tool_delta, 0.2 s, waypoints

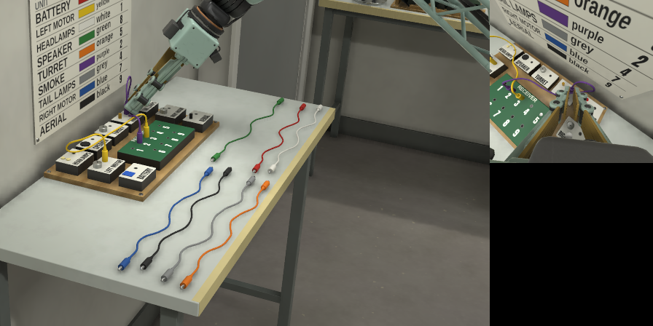R -198 732 1756, -61 79 -10, -18 -1 98, 10. Camera 1577, 3 44 90, 100 -8 0

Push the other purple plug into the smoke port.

R501499497500500500515
